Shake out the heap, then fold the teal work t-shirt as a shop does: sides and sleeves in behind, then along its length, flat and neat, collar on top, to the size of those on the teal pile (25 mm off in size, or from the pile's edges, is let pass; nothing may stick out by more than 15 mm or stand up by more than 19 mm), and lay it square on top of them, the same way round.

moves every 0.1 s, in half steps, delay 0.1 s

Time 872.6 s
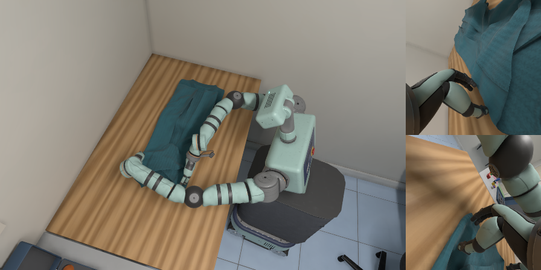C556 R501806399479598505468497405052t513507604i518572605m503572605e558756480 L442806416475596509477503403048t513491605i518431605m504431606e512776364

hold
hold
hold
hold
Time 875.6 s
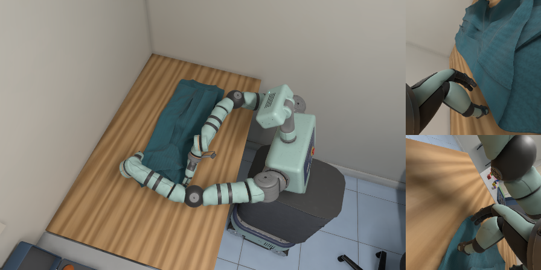C556 R503805400480598505466498406053t513506604i518572605m503572605e558753482 L441805417474596509477503403048t513491605i518431605m504431606e511775364

R513472586502512499500 L531478561500494500500
R513472595502514499500 L531478567500494500500i500499500m500499500
R512474593502514499500e523470573 L530478565500494500500t500501500i500499500m500499500
R514474592501514497500 L531478563500494500500i500499500m500499500
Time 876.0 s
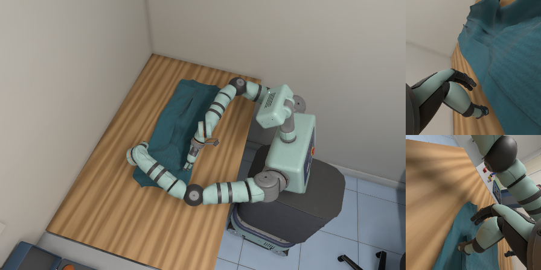C556 R505800417480598507458498409053t513506604i518572605m503572605e561748495 L447801429474596508481503402049t513492605i518430605m504430605e511774365

R514474592503514497500 L531478563503496501500t500502500i500499500m500498500
R512474593504514498500 L530480563503496501500i500499500
R511480571502510499500 L523482549500496500500m500499500
R507488532 L514490522
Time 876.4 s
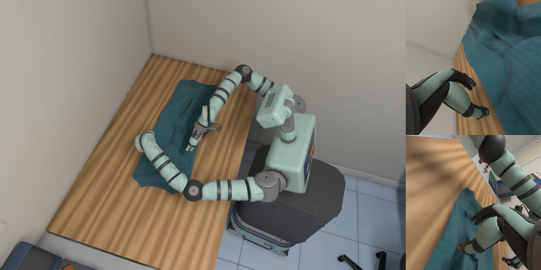C556 R507795438482598510449499414053t513506604i518572605m503572605e569741513 L453797444473596507485503401052t513493605i518429605m504428605e511773370

R502496506502502499500
hold
hold
hold
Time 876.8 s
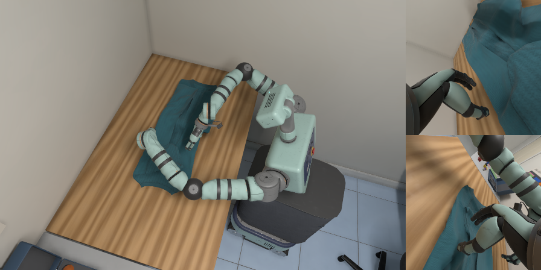C556 R507794439482598511448500415053t513506604i518572605m503572605e569741513 L453797444473596507485503401053t513493605i518428605m504428605e511773371

R503496503
R503496503 L503496503
R503496503
L503496501
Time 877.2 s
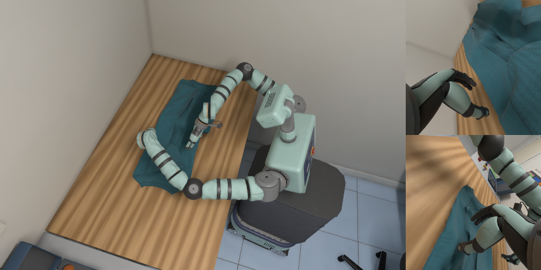C556 R507794439482598511448500415053t513506604i518572605m503572605e569741513 L453797445473596507485503401053t513493605i518428605m504428605e511773371

hold
hold
R493516499498488501500t500501500 L503512497
R484536498496474502500t500502500i500498500m500498500 L503528492t500496500i500503500m500502500
R480544500496470502500t500506500i500497500 L501538493t500499500i500501500
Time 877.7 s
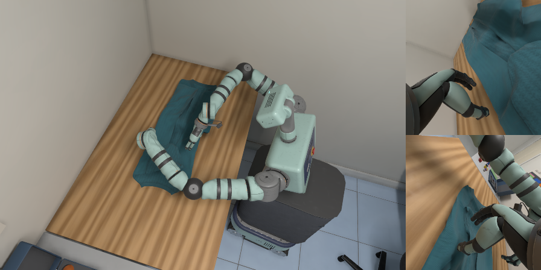C556 R506797439481598509454499411053t513506604i518572605m503572605e567747514 L453799444473596507485503401053t513493605i518429605m504428605e511775370

R483540501496472502500t500502500i500498500 L502532495t500494500i500504500m500503500
R491522500 L505518496500502500500t500500499i500499500m500501500
R500504500499496503500 Lt500501500i500499500
Lt500502500m500499500
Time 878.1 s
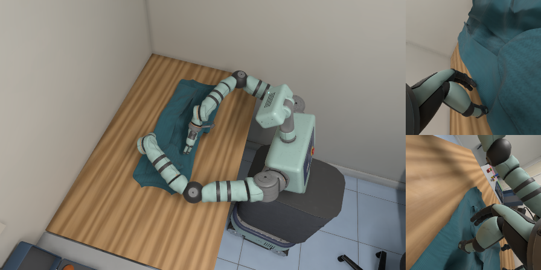C556 R502804439480598504468497405048t513509604i518570605m503570605e565756514 L453805443473596507485503401047t513490604i518431606m504430605e511778369

R503496501500500500500
hold
R503498501
hold
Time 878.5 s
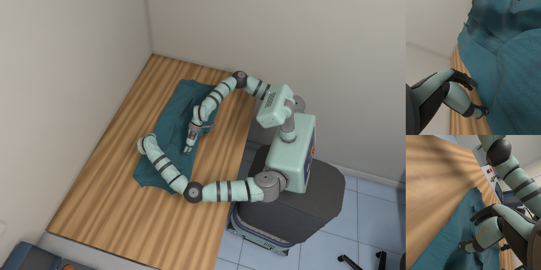C556 R502804439479598504469497405048t513509604i518570605m503570605e565756514 L453805443474596507485503401049t512492605i518430606m504430605e511778369

R504504500 L504502500
R503512501 L504508500
R503514501 L504512500
R503514501 L503512501
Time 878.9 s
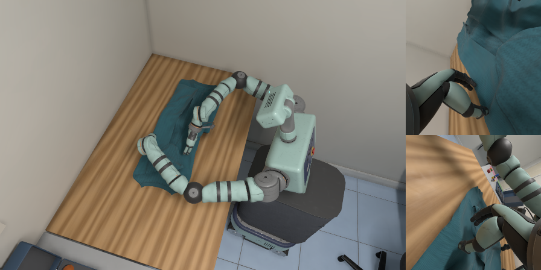C556 R502807439479598504468497405048t513509604i518570605m503570605e565757514 L453807443474596507485503401050t513492605i518430606m504430605e511779369

R503514501e497510497 L502512499
R503514501e497510497 L504512498e500502504
R504514498e497514497 L504512500
R504514500e497514497 L503510501
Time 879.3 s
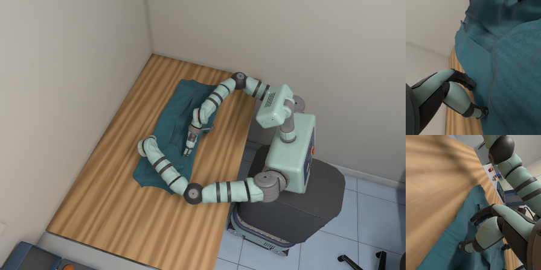C556 R502810439480598504468497405048t513509604i518570605m503570605e565758514 L453810443474596507485503401050t513492605i518430605m504430605e511780368

R507508501 L503506501
R510500498 L501500502
R512500497
R513500499 L500500500
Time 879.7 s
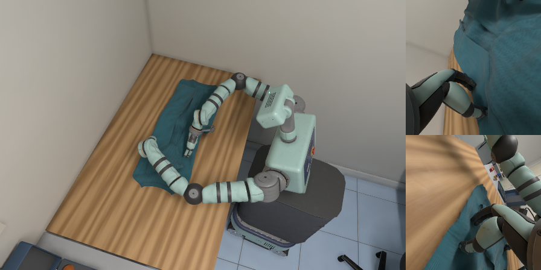C556 R503812438479598504468497405049t512509604i517570605m503570605e565759514 L453812443473596507485503401050t512492605i518429605m504430605e512780368

R513498499 L498500501i500501500
R512498497
R512500497 L500500500
R512498497 L500500500
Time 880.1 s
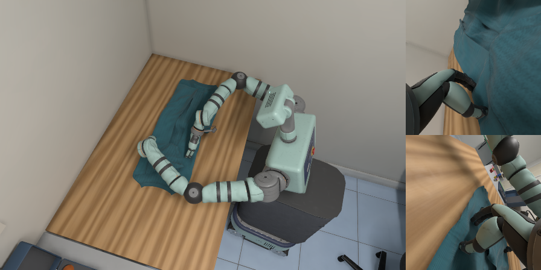C556 R505812438479598504468497405049t512509604i517570605m503570605e566758515 L452812443474596507485503401050t513492605i518429605m504430605e511780369

R514498496i501500500 L498500501
R512498497t502499501
R508498499t503499501
hold
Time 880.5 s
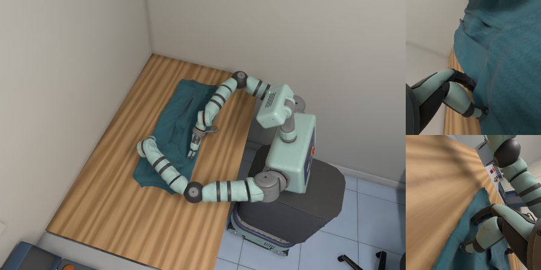C556 R507812437479598504468497405049t511508605i518570605m503570605e566757515 L452812443474596507485503401050t513492605i518430605m504430605e511780370

Ri501499500
Rt502503500i500497500m500498500
Rt502510499i500493500m500496500
Rt502516498i499489499m500494499
Ri500490499m500494499
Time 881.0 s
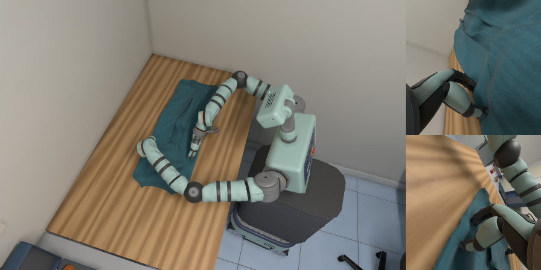C556 R508812437479598504468497405038t512515604i517565605m503566605e566757515 L452812443473596507485503401050t513492605i518430605m504430605e511780370

Rt501508499m500494499 Lt499500500
Rt501502500m500495500
Rt500499500
R501494502t500498500i500498500
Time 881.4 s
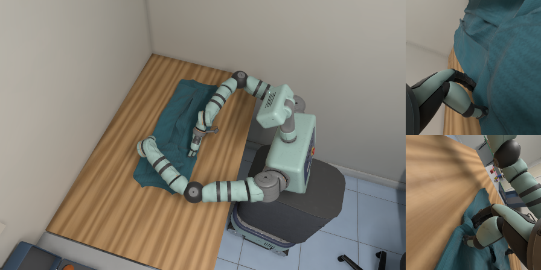C556 R507812437479598504468497405026t512522604i518560605m503560605e566757515 L452812443474596507485503401050t513492605i518430605m504430605e511780370

R501482502
R501472502t501498501
R500468500
R506472498500498500500t500494501i500506501m500505501 Li499501499
